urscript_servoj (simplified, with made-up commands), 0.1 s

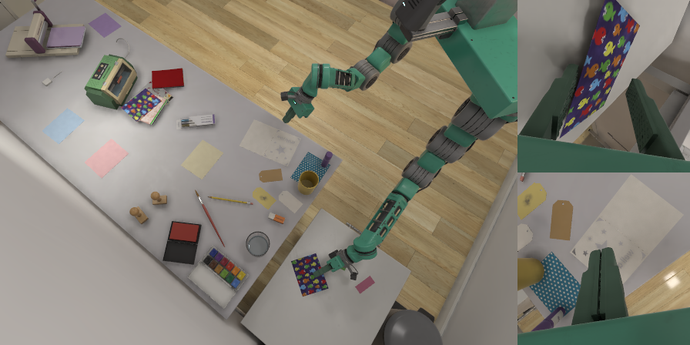R joints -22 1 50 80 39 -126 -127, 548 -37 1032, 49 10 -86, 19 -98 0, 0. L joints 36 7 1 76 40 -47 64, 548 539 711, 75 16 -65, 63 13 76, 55. Torso joints 276. Base. Camera 814 557 2072, -10 -37 -93, -96 26 0
right: servoj([-0.3867, 0.0199, 0.8663, 1.3964, 0.6791, -2.1988, -2.2161])
right: rq_move(255)
left: servoj([0.6233, 0.1292, 0.0123, 1.3256, 0.7031, -0.8191, 1.1198])
left: rq_move(120)
set_torso([0.276])
set_base([0.000, 0.000, 0.0000])

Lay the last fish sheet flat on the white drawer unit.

right: servoj([-0.3868, 0.0209, 0.8664, 1.3954, 0.6793, -2.1989, -2.2158])
left: servoj([0.6462, 0.0321, 0.0648, 1.4567, 0.6948, -0.9730, 1.2141])
set_base([0.000, 0.000, 0.0001])
